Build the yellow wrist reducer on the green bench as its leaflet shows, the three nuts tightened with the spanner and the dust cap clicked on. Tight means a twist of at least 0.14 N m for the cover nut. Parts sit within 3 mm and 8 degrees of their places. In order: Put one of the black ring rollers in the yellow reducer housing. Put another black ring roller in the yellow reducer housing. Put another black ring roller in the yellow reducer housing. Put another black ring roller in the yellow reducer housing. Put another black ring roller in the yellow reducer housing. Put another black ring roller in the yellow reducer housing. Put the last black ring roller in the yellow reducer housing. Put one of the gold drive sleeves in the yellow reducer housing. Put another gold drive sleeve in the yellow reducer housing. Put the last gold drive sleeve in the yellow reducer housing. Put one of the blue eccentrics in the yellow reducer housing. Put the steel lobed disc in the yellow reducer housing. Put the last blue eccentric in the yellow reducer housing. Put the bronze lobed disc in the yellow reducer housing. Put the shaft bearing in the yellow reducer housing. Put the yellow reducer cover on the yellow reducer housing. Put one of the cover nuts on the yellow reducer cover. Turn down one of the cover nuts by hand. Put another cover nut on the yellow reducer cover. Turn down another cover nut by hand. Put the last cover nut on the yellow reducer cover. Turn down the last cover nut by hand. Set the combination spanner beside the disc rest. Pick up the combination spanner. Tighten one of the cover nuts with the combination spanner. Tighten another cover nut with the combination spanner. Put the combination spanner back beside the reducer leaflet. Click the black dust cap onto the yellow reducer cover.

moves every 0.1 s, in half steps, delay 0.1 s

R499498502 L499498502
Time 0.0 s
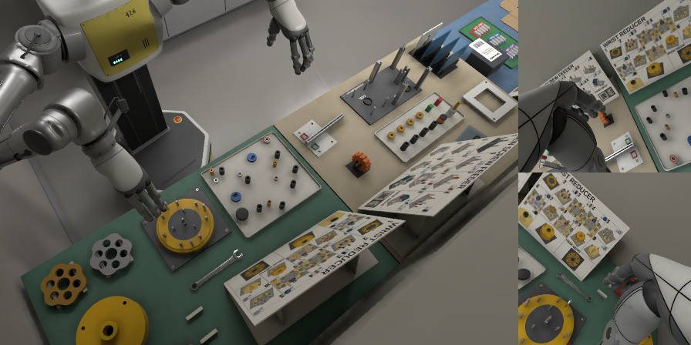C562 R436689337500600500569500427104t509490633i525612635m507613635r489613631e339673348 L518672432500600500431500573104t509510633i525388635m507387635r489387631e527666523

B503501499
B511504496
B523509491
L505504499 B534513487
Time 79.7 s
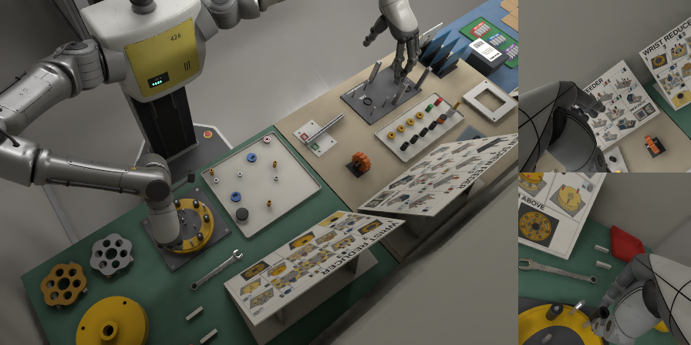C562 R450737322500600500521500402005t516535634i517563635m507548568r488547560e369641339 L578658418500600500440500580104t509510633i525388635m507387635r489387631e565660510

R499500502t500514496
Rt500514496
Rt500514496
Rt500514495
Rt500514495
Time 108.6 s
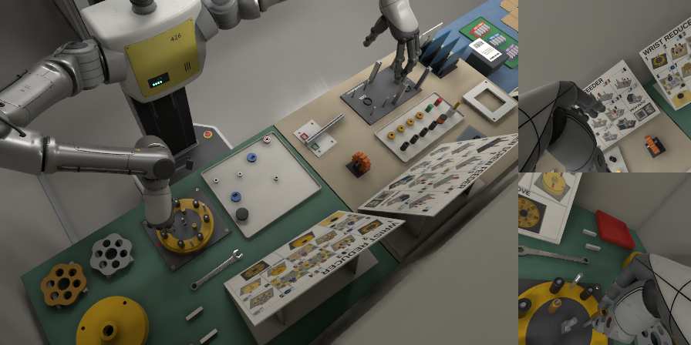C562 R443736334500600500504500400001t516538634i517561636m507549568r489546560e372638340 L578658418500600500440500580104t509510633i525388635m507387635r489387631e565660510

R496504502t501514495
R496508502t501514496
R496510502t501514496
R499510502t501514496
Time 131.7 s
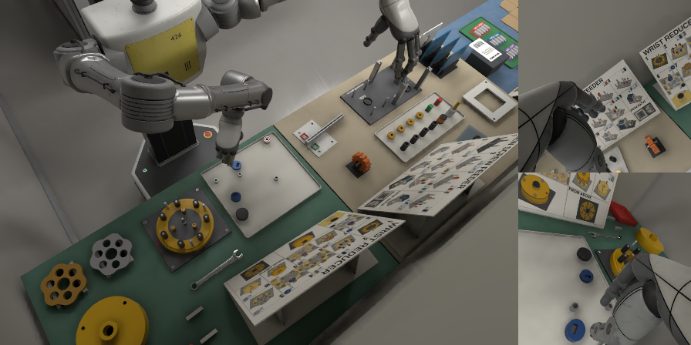C562 R484740391499600499475499403018t515527634i516575636m506547580r489543572e444642365 L578658418500600500440500580104t509510633i525388635m507387635r489387631e565660510

R506524509503496499500
R505524508
R504526505501498498500
R502530504
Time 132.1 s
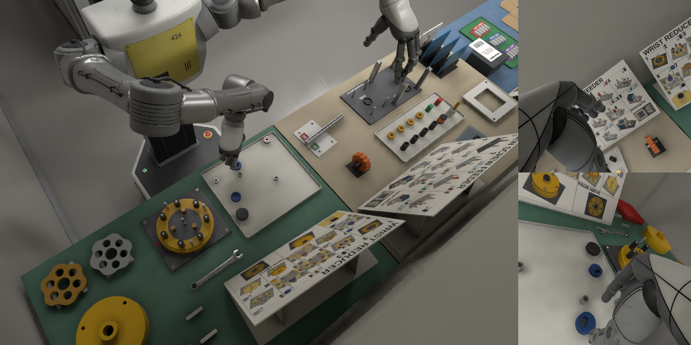C562 R486746393500600500478500402026t514521634i517580636m506547580r489543572e447646366 L578658418500600500440500580104t509510633i525388635m507387635r489387631e565660510

R499532502
R497530501
R497526501
R496518502
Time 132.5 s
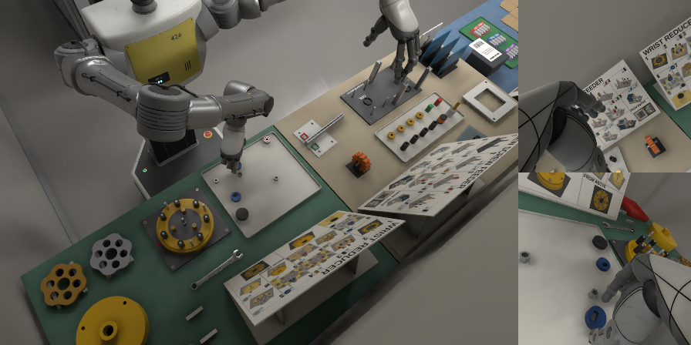C562 R487753393500600500478500402026t514521634i517580636m506547580r489543572e450652366 L578658418500600500440500580104t509510633i525388635m507387635r489387631e565660510

hold
hold
Ri499500500
hold
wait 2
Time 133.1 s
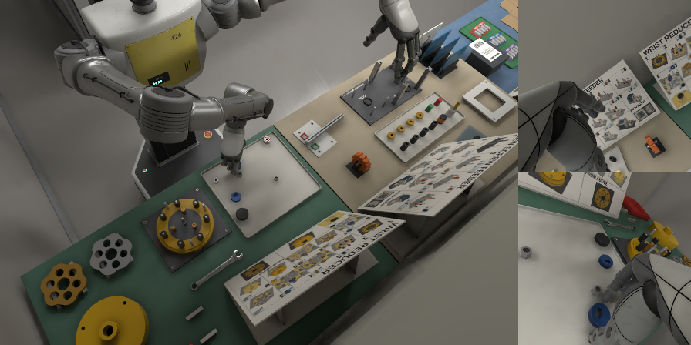C562 R487754393500600500479500402026t514521634i516580635m506547580r489543572e451653366 L578658418500600500440500580104t509510633i525388635m507387635r489387631e565660510

R496500500500498500500
R496498500499498502500t500502500i499498500
Rt501506500i500495500
Ri500494500
Rt501505500i500494500
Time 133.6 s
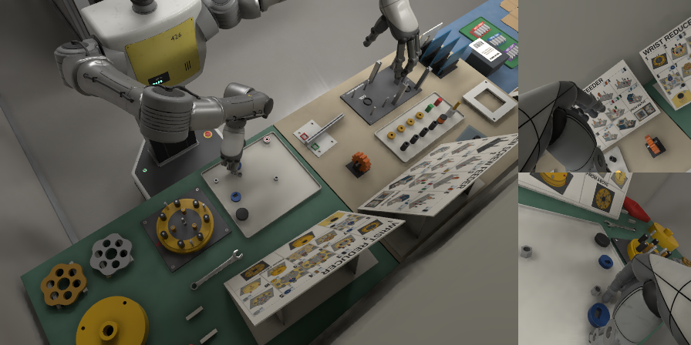C562 R486754393500600499479499402024t514523634i516578636m506547580r489543572e451652367 L578658418500600500440500580104t509510633i525388635m507387635r489387631e565660510

Rt501505500i500494500
Rt501505500i500494500
Rt500502499i500497499
Rt500504498i500495498m500500498r500500498
Rt500504499m501500497r500500497
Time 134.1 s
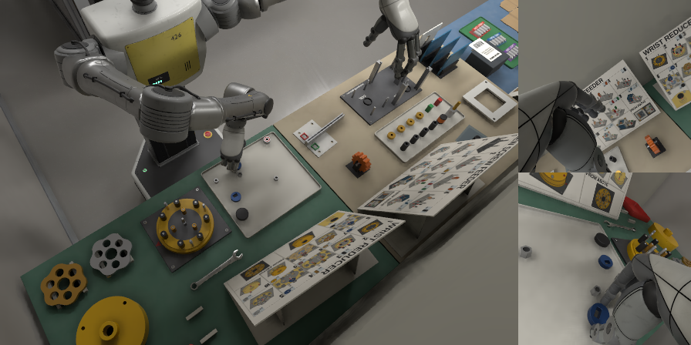C562 R486754393499600499479499402017t515527634i516573636m506547580r489543572e451652366 L578658418500600500440500580104t509510633i525388635m507387635r489387631e565660510

Rt501507499i501494499m500500496r500500497
R497496501t501507499m500500497r500500497
R497492501
R498484499t500506499m500500498r500501498
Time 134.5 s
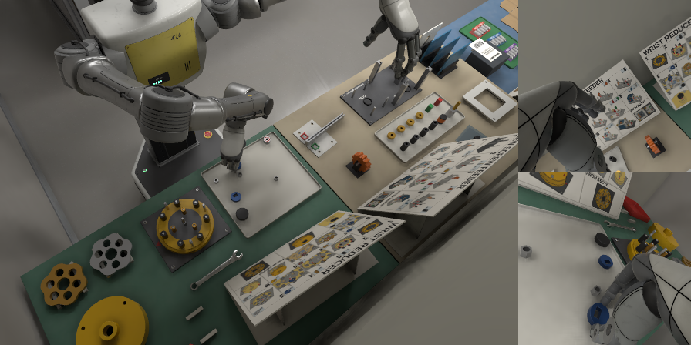C562 R486754393499600499479499402016t515528634i517572636m507547576r489543568e450652366 L578658418500600500440500580104t509510633i525388635m507387635r489387631e565660510

R498480499
R497482501
R496488502
hold
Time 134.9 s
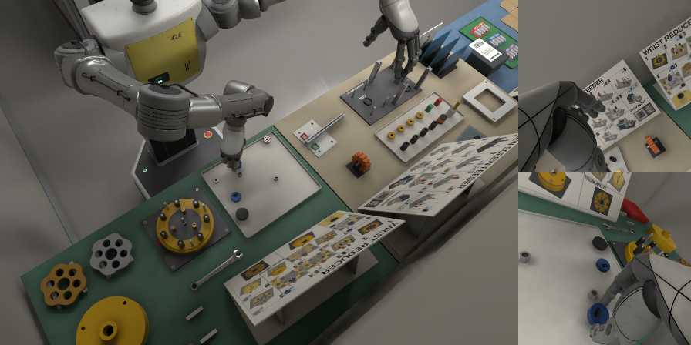C562 R486751393500600499479499402016t515527634i517572636m507547574r489544566e449650366 L578658418500600500440500580104t509510633i525388635m507387635r489387631e565660510

hold
hold
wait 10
R497484501
R497468501
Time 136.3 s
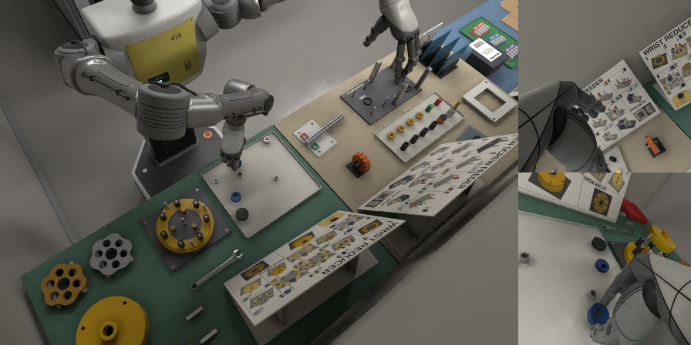C562 R486751393499600499479499402016t515527634i517572636m507547574r489544566e449650366 L578658418500600500440500580104t509510633i525388635m507387635r489387631e565660510

R498452499
R495444497
R490442489
R484446481
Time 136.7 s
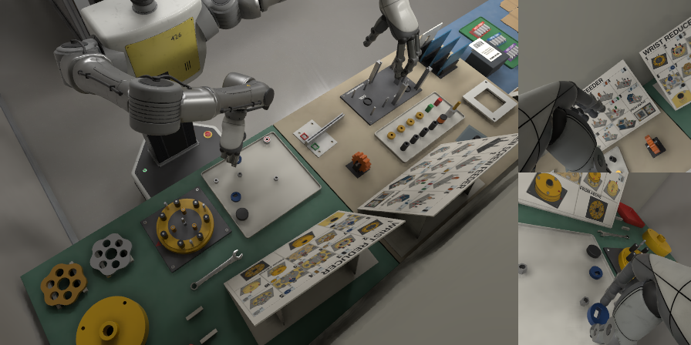C562 R486742393500600499479499402016t515527634i517572636m507547574r489544566e446644366 L578658418500600500440500580104t509510633i525388635m507387635r489387631e565660510

R475456471500490500500
R470470461500480500500
R463484452500474500500e439476465
R459494447500472500500
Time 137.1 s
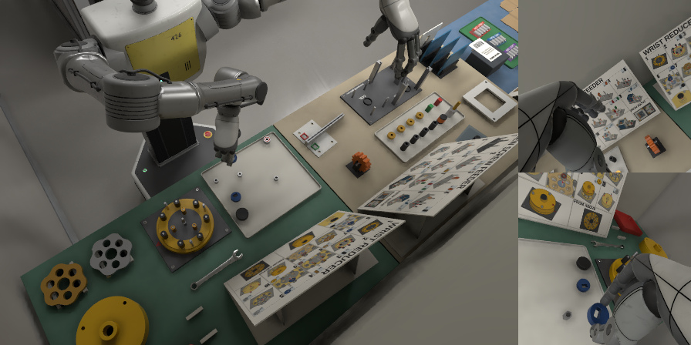C562 R481733386500600500489500401016t515527634i517572636m507547574r489544566e433636359 L578658418500600500440500580104t509510633i525388635m507387635r489387631e565660510

R458496446500474500500
R459498445500476500500
R459498445500476500500
R459498445500476500500
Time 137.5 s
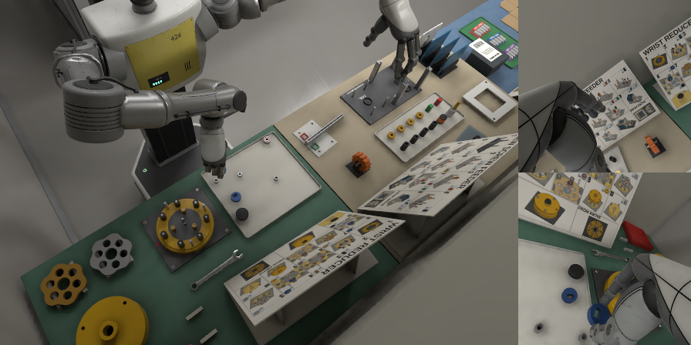C562 R473732374500600500508500400016t515527634i517572636m507547574r489544566e417634351 L578658418500600500440500580104t509510633i525388635m507387635r489387631e565660510

R459498445500476500500
R458498446498476499500e414500472
R458498446498474499500e411498477
R457498444500474500500e405502480
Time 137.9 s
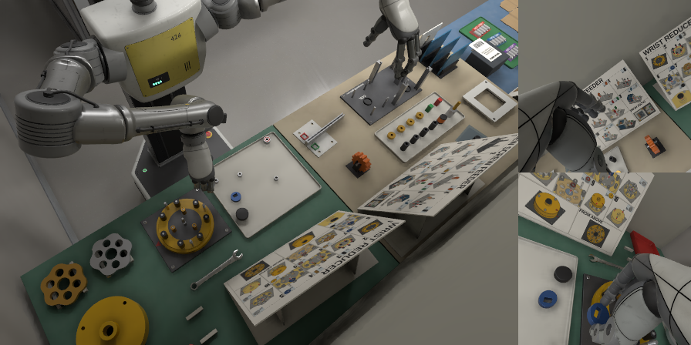C562 R465732362500600500526500403016t515527634i517572636m507547574r489544566e399633344 L578658418500600500440500580104t509510633i525388635m507387635r489387631e565660510

R457498444500476500500
R457498444500476500500
R459498445500476500500
R459498447498476499500
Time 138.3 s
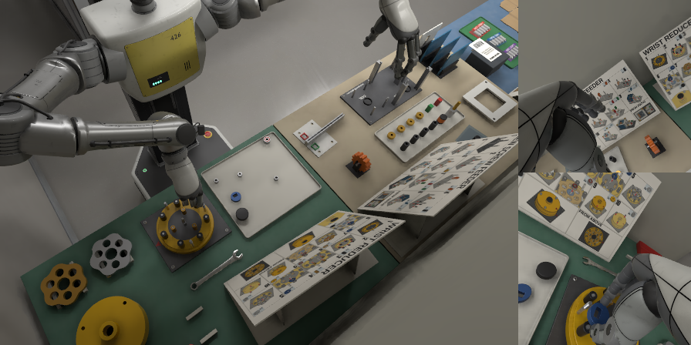C562 R458732352500600500541500409016t515527634i517572636m507547574r489544566e383634342 L578658418500600500440500580104t509510633i525388635m507387635r489387631e565660511

R462500451498476499500
R467502459501478498500
R476510469501486498500
R485516482
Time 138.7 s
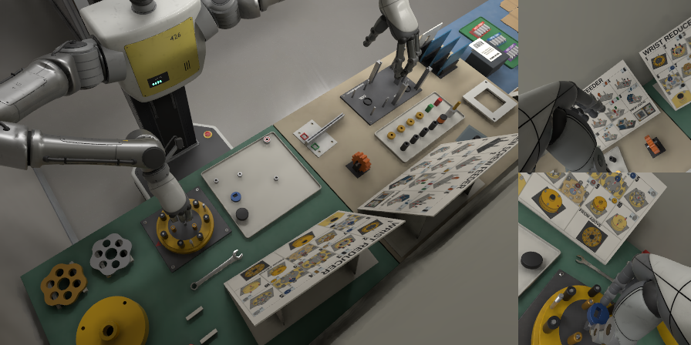C562 R450733340500600500558500418016t515527634i517572636m507547574r489544566e362639342 L578658418500600500440500580104t509510633i525388635m507387635r489387631e565660511

R494512491
hold
hold
hold
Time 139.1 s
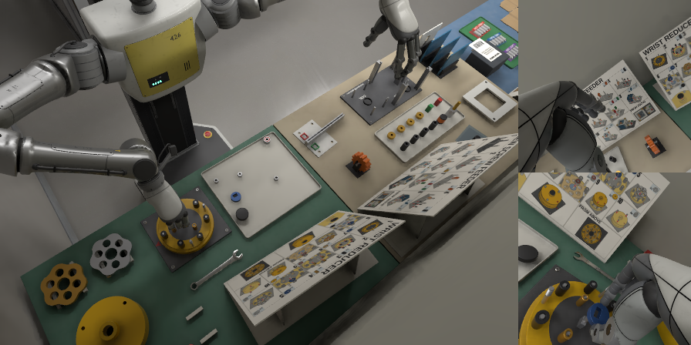C562 R449735338500600500558500419016t515527634i517572636m507547574r489544566e361640341 L578658418500600500440500580104t509510633i525388635m507387635r489387631e565660510

hold
hold
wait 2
R498498503
hold
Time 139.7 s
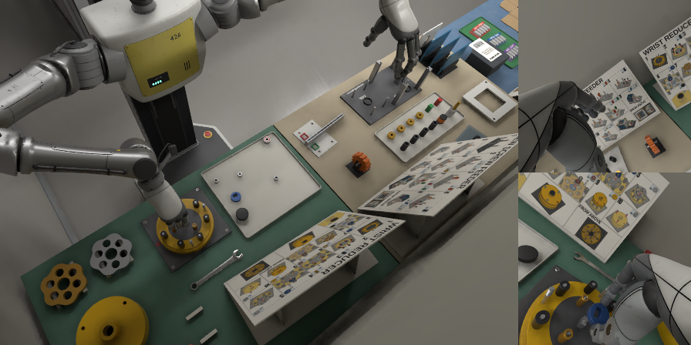C562 R449735338500600500558500419016t515527634i517572636m507547574r489544566e361640341 L578658418500600500440500580104t509510633i525388635m507387635r489387631e565660510

R499498502
hold
R499502502
R497506501500502500500
R497508501e513500498
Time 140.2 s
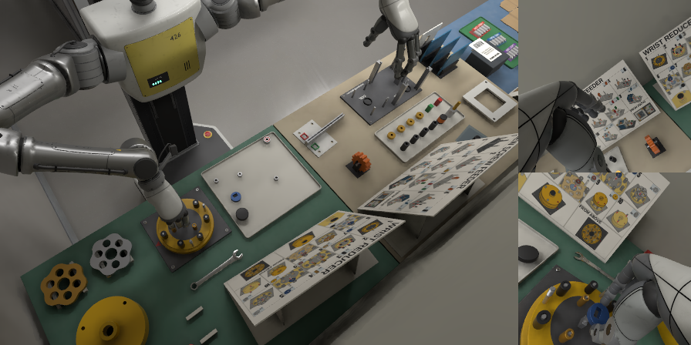C562 R449736339500600500558500418016t515527634i517572636m507547574r489544566e361640341 L578658418500600500440500580104t509510633i525388635m507387635r489387631e565660510

R498510499
R499510502
R499510502
R497510501
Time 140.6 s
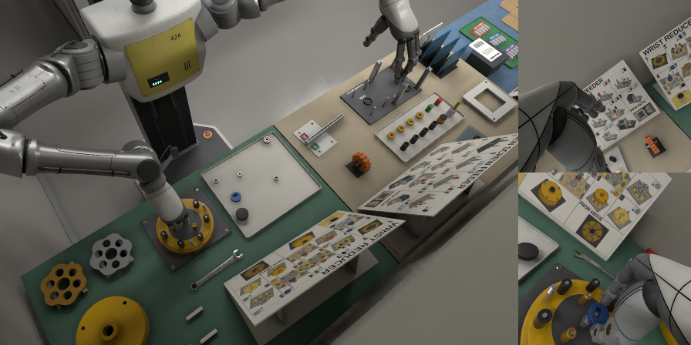C562 R449738339500600500558500418016t515527634i517572636m507547574r489544566e363640341 L578658418500600500440500580104t509510633i525388635m507387635r489387631e565660510

R497510501
R497510501
R499510502
R499510502
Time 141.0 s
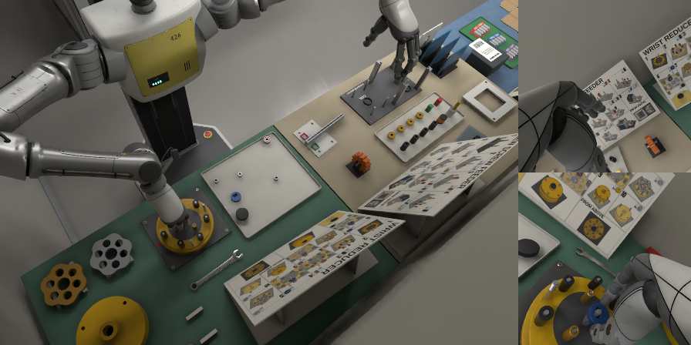C562 R449741338500600500558500418016t515527634i517572636m507547574r489544566e364641340 L578658418500600500440500580104t509510633i525388635m507387635r489387631e565660510

R497510501
R497510501
R497510501
R499510502
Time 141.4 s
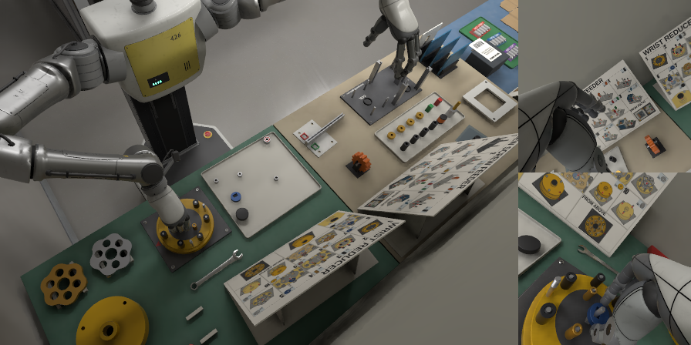C562 R449743338500600500558500418016t515527634i517572636m507547574r489544566e365643339 L578658418500600500440500580104t509510633i525388635m507387635r489387631e565660510

R499510502
R497510501
R497510501
R497510501
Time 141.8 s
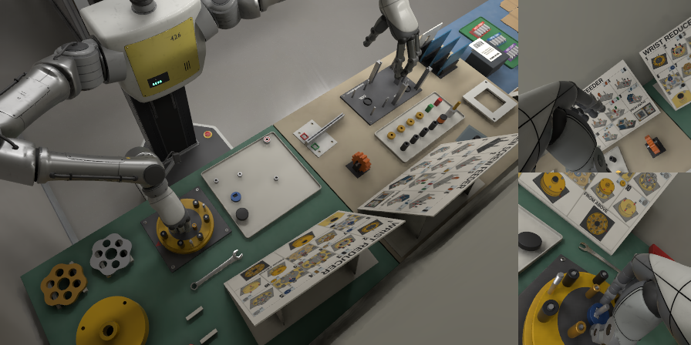C562 R449746338500600500558500418016t515527634i517572636m507547574r489544566e366644338 L578658418500600500440500580104t509510633i525388635m507387635r489387631e565660510

R499510502
R499506502
hold
hold
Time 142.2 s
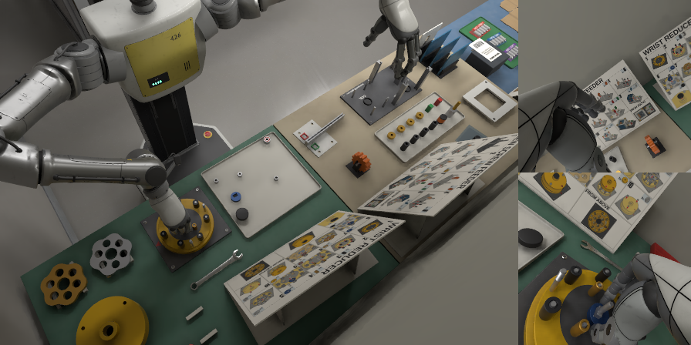C562 R449747339500600500558500418016t515527634i517572636m507547574r489544566e367646337 L578658418500600500440500580104t509510633i525388635m507387635r489387631e565660510

R497500501t501505499i500496499
Rt500502500i500499500
Rt500499500i500501500
hold
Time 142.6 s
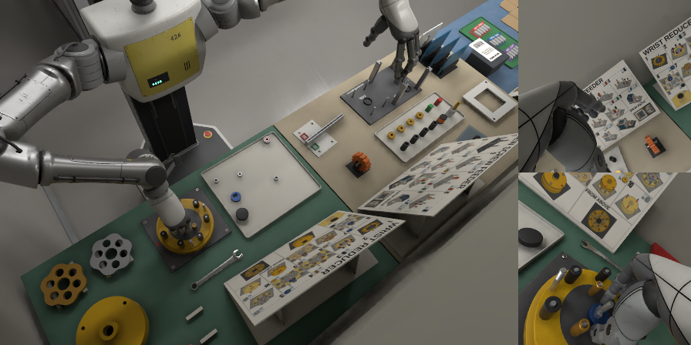C562 R449748338500600500558500418017t515527634i516573636m507547574r489544566e367646337 L578658418500600500440500580104t509510633i525388635m507387635r489387631e565660510

Rt500499500i500501500
Rt500499500i500501500
Rt500499500i500501500
Rt500499500i500501500
R499494502i500501500m500500502r500500502
R499478502t500501500r500499503
R496456502t500501500m500500502r500499504
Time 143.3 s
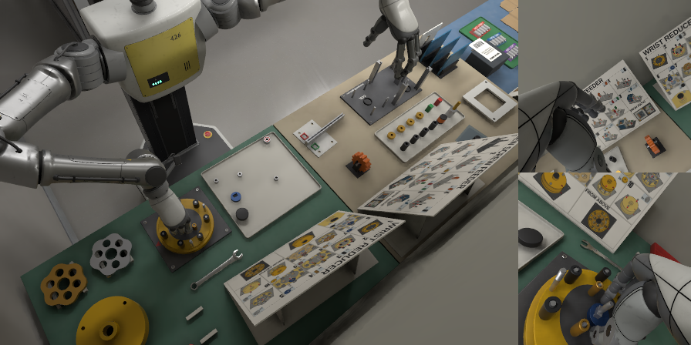C562 R449747338500600500558500418020t514525634i517575636m507547574r489544567e367646337 L578658418500600500440500580104t509510633i525388635m507387635r489387631e565660510

R489430498m500500502e467462524
R475418494t500499500i500501500m500500502r500500502e445460532
R445436483500506500500t499496500i499504500m500500502e419480533
R414466472500510500500t499493500i500508500m500500502e398504534
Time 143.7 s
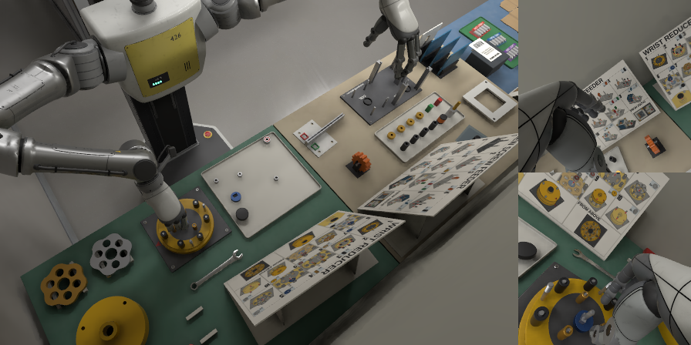C562 R446733338501600499557499418020t514525634i517576636m507547577r489543571e354638344 L578658418500600500440500580104t509510633i525388635m507387635r489387631e565660510

R396490463500510500500t499490500i500510500m500500502
R393498464500510500500t498489500i500511500m500500502
R392500465502510501500t498489500i499510500
R394500466501510503500t498489499i500510499
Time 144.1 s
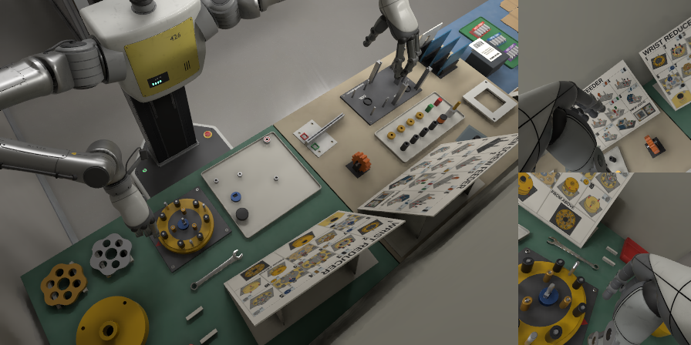C562 R428731331501600499552499414036t513515634i516587636m507547580r489543571e335643351 L578658418500600500440500580104t509510633i525388635m507387635r489387631e565660510

R397502466499512502500t498490499i500510499
R403508467500512500500i500507500
R422528474500508500500
R443548482
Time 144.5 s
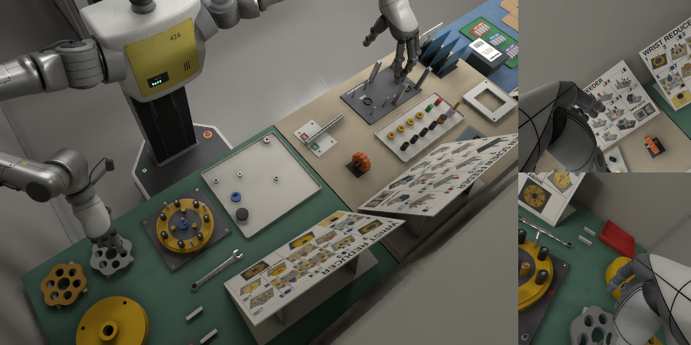C562 R406731324501600500545499411054t511503634i516600635m507547580r489543571e313652363 L578658418500600500440500580104t509510633i525388635m507387635r489387631e565660510

R468554490
R486548496
R497526501
hold
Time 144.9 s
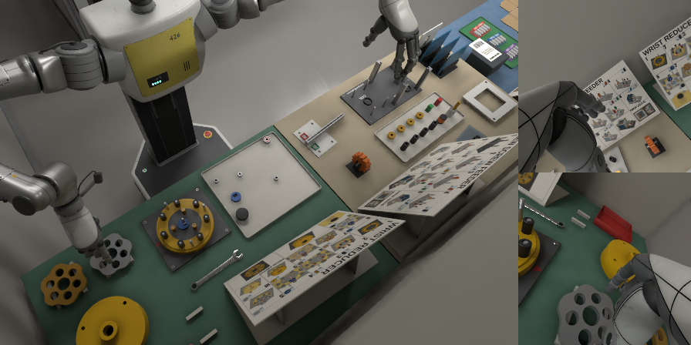C562 R398742321500600500544499410056t511502634i516600636m507547580r489543571e310655366 L578658418500600500440500580104t509510633i525388635m507387635r489387631e565660510

R500498504
hold
R499500502
R500512500
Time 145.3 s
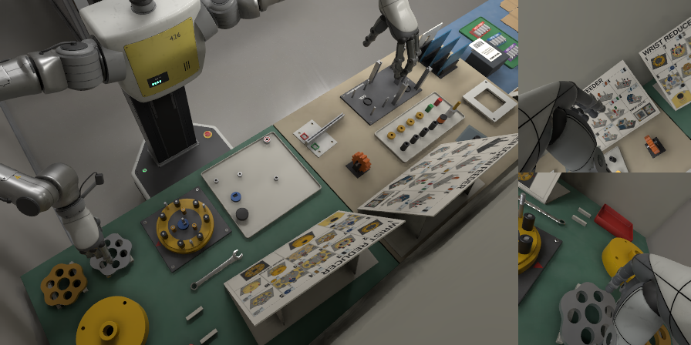C562 R398743321500600499544499410056t511502634i516600636m507547580r489543571e311655365 L578658418500600500440500580104t509510633i525388635m507387635r489387631e565660510

R502526501502500501500
R503532502
R501530503
R499528502
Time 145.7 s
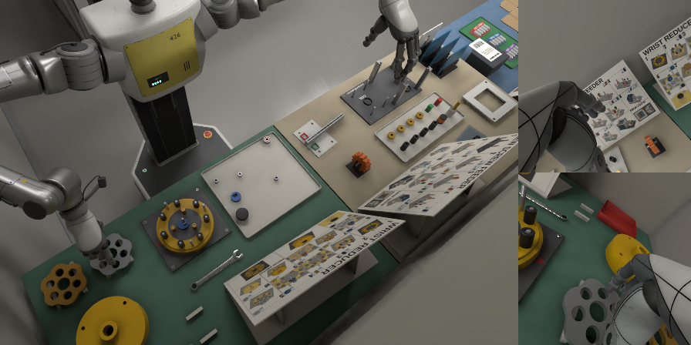C562 R399748321500600500544500410056t511502634i516600636m507547580r489543571e313655362 L578658418500600500440500580104t509510633i525388635m507387635r489387631e565660510

R499524502
R501514503
hold
R499498502
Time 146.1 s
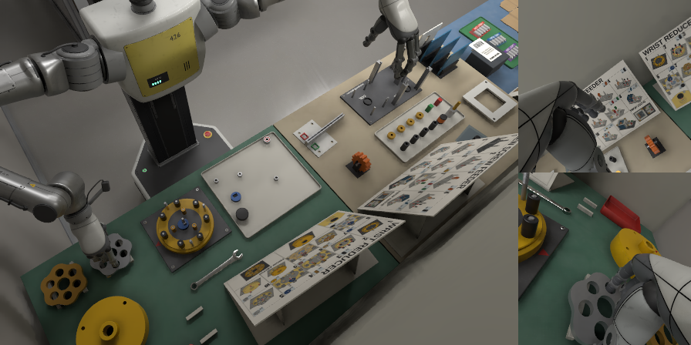C562 R399753321500600500544500410056t511502634i516600636m507547580r489543571e316655360 L578658418500600500440500580104t509510633i525388635m507387635r489387631e565660510

Rt500503500
Rt501506500i500496500
hold
Rt500501500i500496500
R499498502i500496500
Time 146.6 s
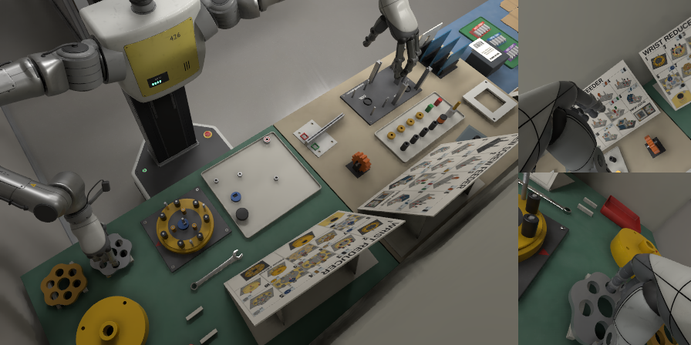C562 R399753321500600500544500410051t511505634i516596636m507547580r489543571e316655360 L578658418500600500440500580104t509510633i525388635m507387635r489387631e565660510

Ri500496500
Rt500503500i501500500
Rt501521500i501483500m500500498r500500499
Rt503538495i503466496m500500496r500500497
Rt504550489i504453489
R500496500t504548489m500500497r500500497
R500484500t504549488i504452488m500500497r500500497
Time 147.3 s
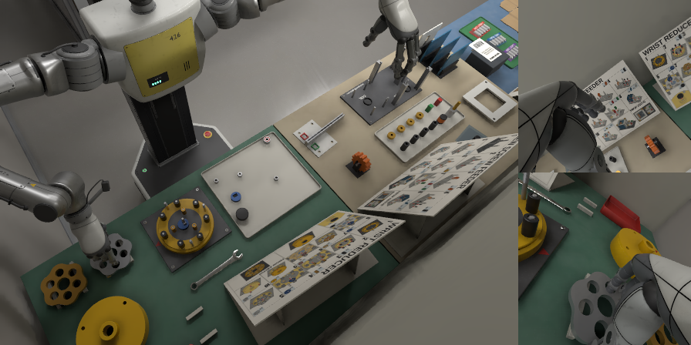C562 R399753321500600500544500410046t512508634i516594636m507547577r489544569e316655360 L578658418500600500440500580104t509510633i525388635m507387635r489387631e565660510

R499468502t504548488i506452488m500500497r500500497
R501444503t504548488m500500497r500500497
R502428504t504547488m500500497r500501497
R514416508t503547488m500500497r500501497
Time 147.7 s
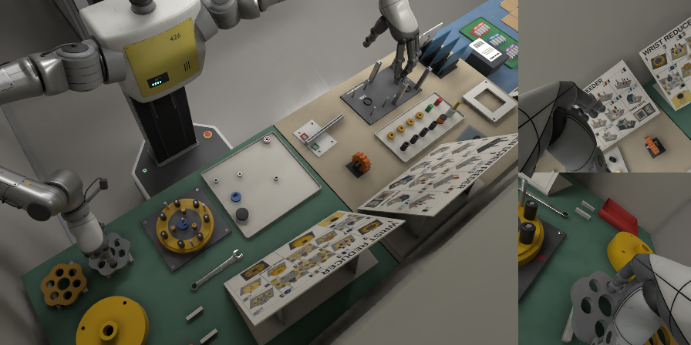C562 R399748321500600500544500410045t512510634i517595636m507547573r489544565e313655363 L578658417500600500440500580104t509510633i525388635m507387635r489387631e565660510

R527422514499502502500t503547488i503450487m500500497r500501497
R548444522498510503500t503546488m500501497r500501498
R567468529498520503500t504547488i505450488
R578486533498522503500t503546488r500502499
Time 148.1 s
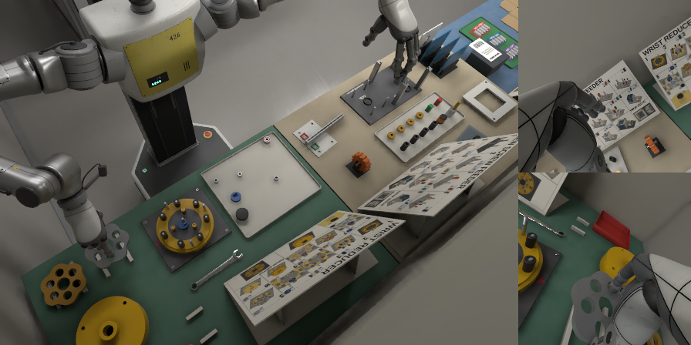C562 R404733323499600500541500409045t512510634i513595635m507547569r489545561e313653363 L578658418500600500440500580104t509510633i525388635m507387635r489387631e565660510

R581492533498520503500t503546488m500501499e621454428
R579496536498520503500t503546488e631456434
R579494536498518503500t503546488e635462444
R577496535498518503500t503545488e634472452
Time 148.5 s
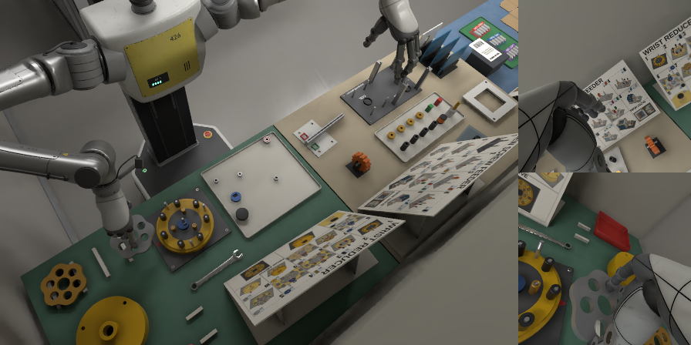C562 R422732331496600500524500403046t512510634i519596636m507549568r489547560e343642346 L578658418500600500440500580104t509510633i525388635m507387635r489387631e565660510

R577496535498518503500t503545488e635478462
R577496535498518503500t503545488e634484471
R577496535498518503500t503545488e631488481
R570496531498518503500t504545489e621494489
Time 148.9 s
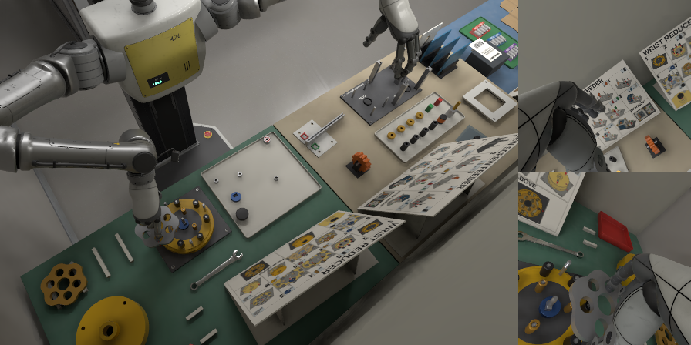C562 R437732337494600499513500401046t512511634i519596636m507549568r489547560e363639341 L578658418500600500440500580104t509510633i525388635m507387635r489387631e565660510

R561498527498516503500t504545489e605500496
R540510519499510502500t504545488e573508495
R519520511t504545488e543514495
R502514504t504546488
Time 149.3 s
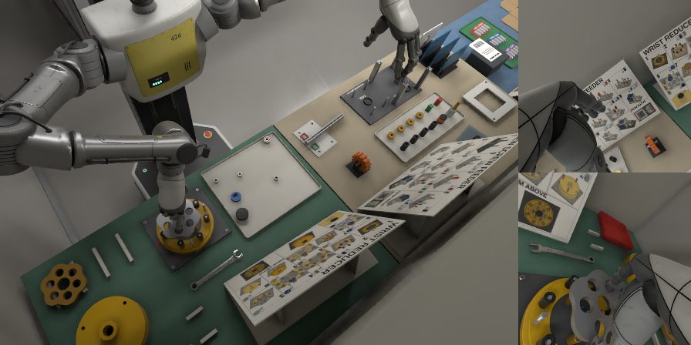C562 R450733342491600499501499400046t512510634i519596636m507549568r489547560e385639340 L579658418500600500440500580104t509510633i525388635m507387635r489387631e565660510

R497502501t504545488
R497496501t504545488
Rt504545488
R497496501498500499500t504545488
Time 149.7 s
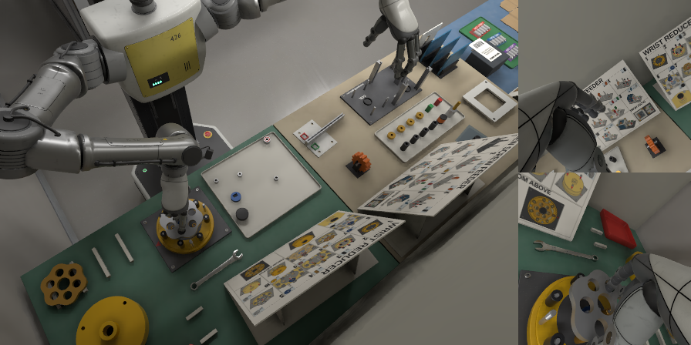C562 R450736342491600499501500400046t512510634i519596636m507549568r489547560e387640339 L578658418500600500440500580104t509510633i525388635m507387635r489387631e565660510

R497500501t505545488
R496504502t505545488
R495506504t505545488
R495508504t505545488
